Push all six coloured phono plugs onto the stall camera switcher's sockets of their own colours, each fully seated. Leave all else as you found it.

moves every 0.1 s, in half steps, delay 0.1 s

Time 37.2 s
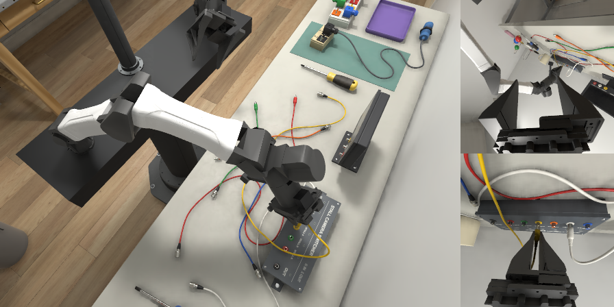C562 R536660289551569449572499570010 L478632390495532405574565518075

R427584541518494538500
R418594543519494542500
R407602545520494549500
R398602545524494554500
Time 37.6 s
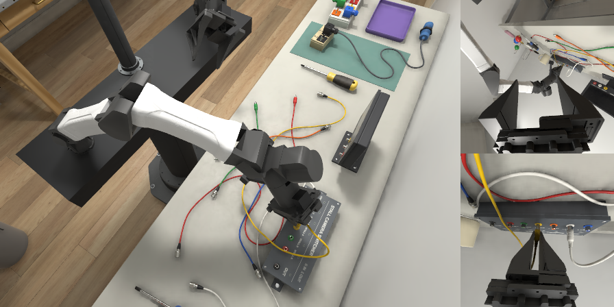C562 R535663290552569450571498571010 L478632390495532405574565518075

R391602546529494560500
R388604548532494563500
R389604553532494563500
R389604558
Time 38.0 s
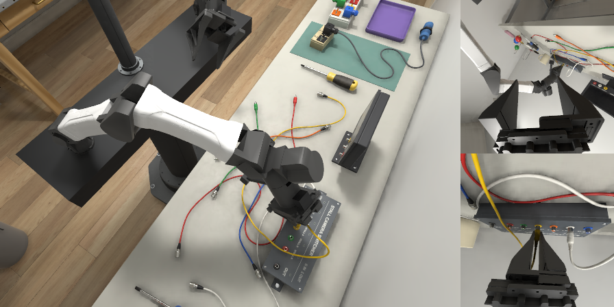C562 R534664289550571450571500570010 L479632390495532405574565518075

R386604561528490558500
hold
R385604557528492558500
hold
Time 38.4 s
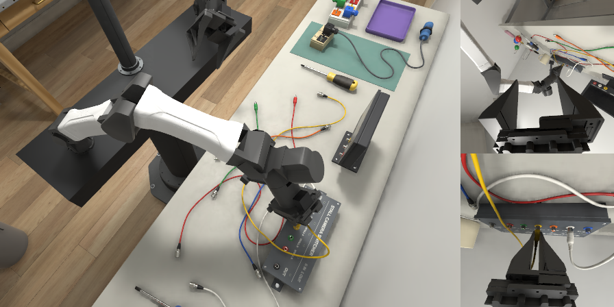C562 R535664290550571450571499571010 L478632390495532405574565518075

hold
R407586545524494548500
R430568535518494538500
R450548525514496528500
R469532517509498519500
R486512505505500509500
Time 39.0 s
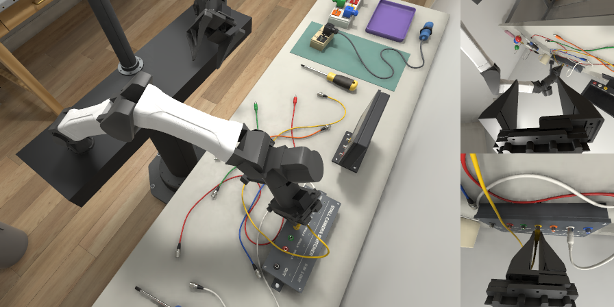C562 R535663290551570449571499570010 L478632390495532405574565518075

R495494491500502500500
R502490493500500497500
R505490493499500496513
R503496497499500499500
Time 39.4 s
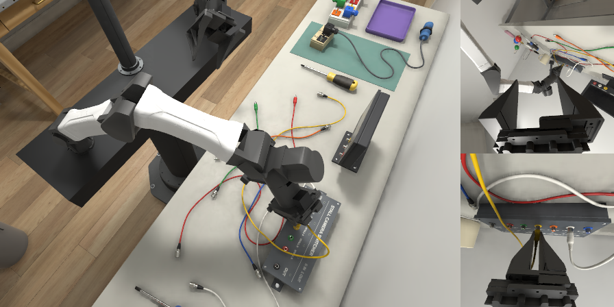C562 R536661288551568448572499569010 L479632390495532405574565518075

R499500501500500500500
R489490515
R479476527501498501500
R468446536
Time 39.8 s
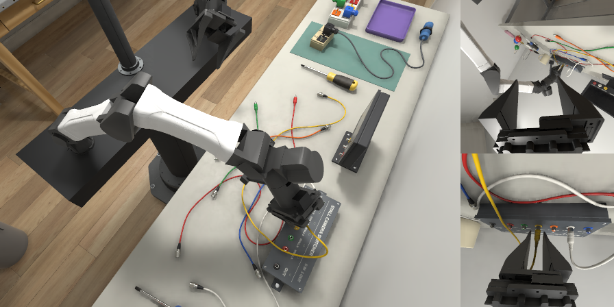C562 R535661290552568448572498570023 L478632390495532405574565518075

R463426546503500497517
R465426557519506494500
R471442563537514491500
R482474561553522490500
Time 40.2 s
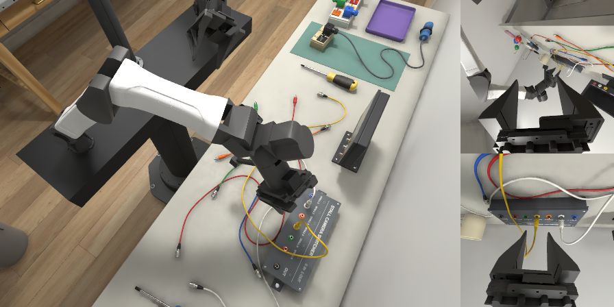C562 R529649298552570451572494569040 L478632390495532405574565518075

R491502556561526491500
R498514552564530491500
R500520548564532494500
R501522547565534498500
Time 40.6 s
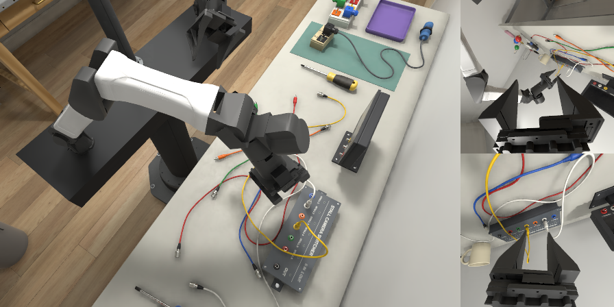C562 R527647308551581472580467550040 L478632390495532405574565518075

R502522544565536501500
R500520540565538504500
R501518537562538507500
R498518534562538509500
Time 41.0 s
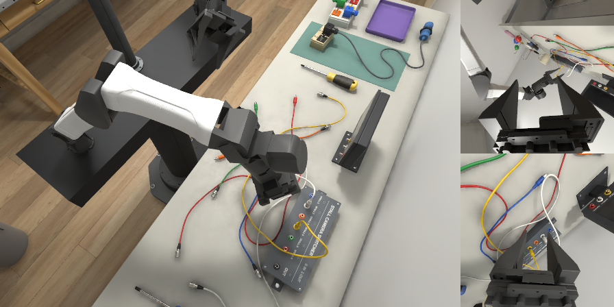C562 R527651317547588497588453513040 L478632390495532405574565518075

R498518531562538512500
R498518528560538516500
R498522525558538518500
R499524520554536519500
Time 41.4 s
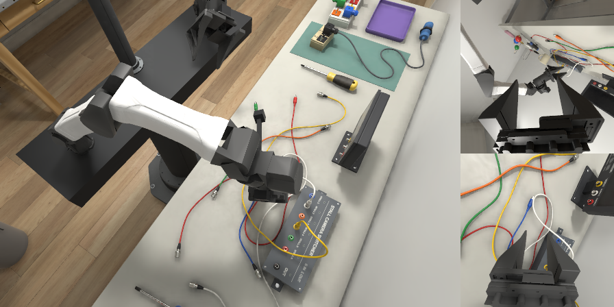C562 R527655323543588521589463473040 L479632390495532405574565518075

R499528517548532519500
R500540518537524515500
R500550521525516510500
R502546514512508505500
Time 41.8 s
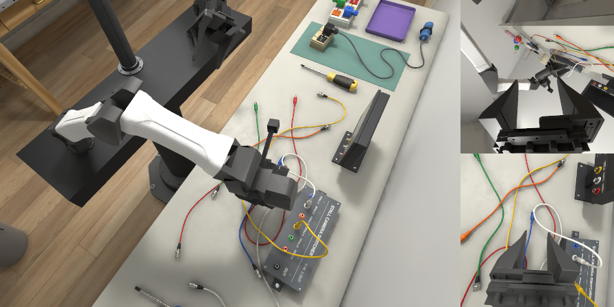C562 R527660327539583540583486447040 L478632390495532405574565518075

R502534509
R501520507503500500500
hold
R499504501
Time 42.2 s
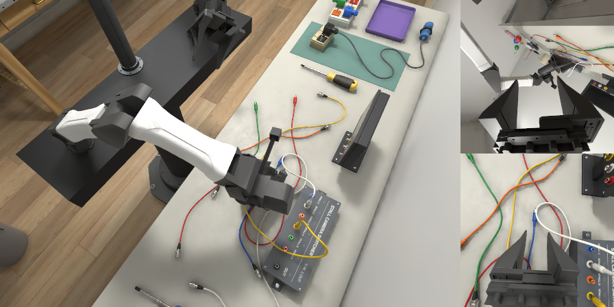C562 R527667329539582543582490443040 L478632390495532405574565518075

hold
R500504503500500500483
R501516507
R504530510
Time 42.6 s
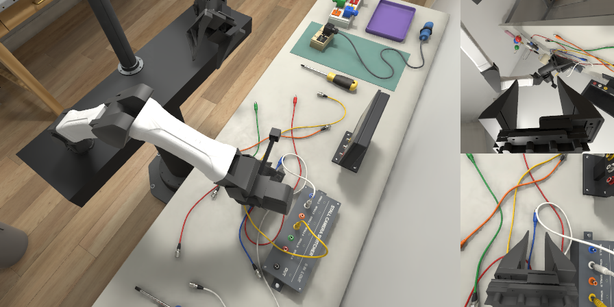C562 R527667329539581543582490443023 L478632390495532405574565518075

R510530520
R517524528
R519514534
R521510535501500501500
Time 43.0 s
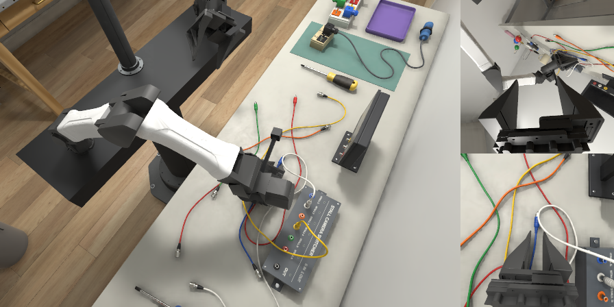C562 R529672333539581543582490443023 L478632390495532405574565518075

R515512526
R510516515
R505514506
hold
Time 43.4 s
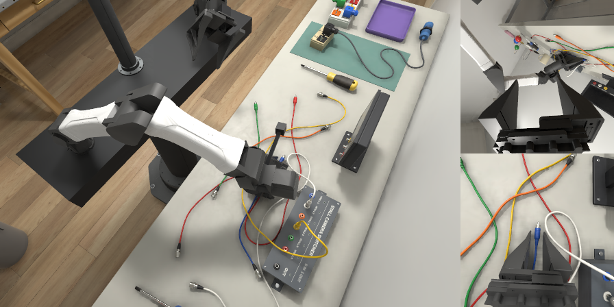C562 R532674338539581544582491443023 L479632390495532405574565518075

hold
R500502500500500500477
hold
hold
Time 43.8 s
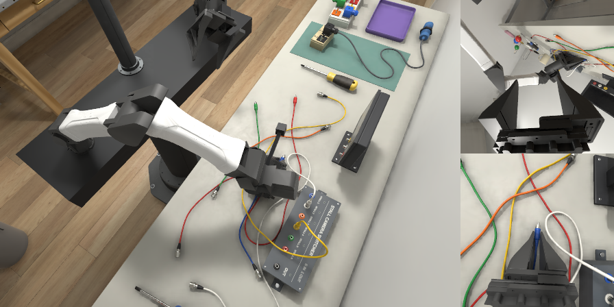C562 R532675338539581544582491444010 L478632390495532405574565518075

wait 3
R500502500
hold
R496488493500502500500
R491470487
R487444482493496495500
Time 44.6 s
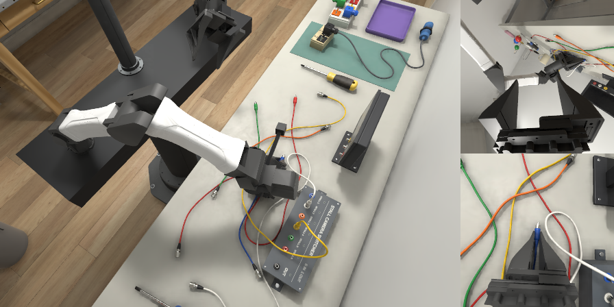C562 R532673337539581544582491443010 L478632390495532405574565518075

R486424478482488489500
R491426481468478483500
R501442486458468476500
R511458485449464473500
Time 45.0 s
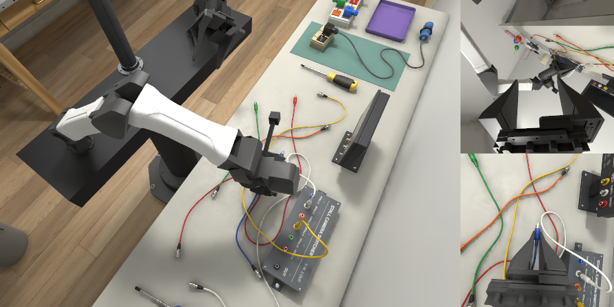C562 R530661334542583536586477454010 L479632390495532405574565518075

R518466484445462471500
R522470483445462474500
R525470477443464475500
R526472475442464477500
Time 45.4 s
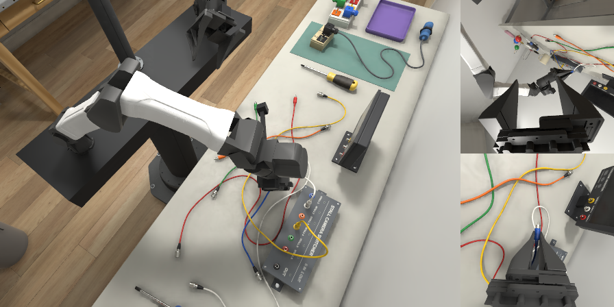C562 R533655331550585518587452488010 L479632390495532405574565518075

R526474472439464479500
R527474470439466482500
R527474468437468483500
R529474466436468485500
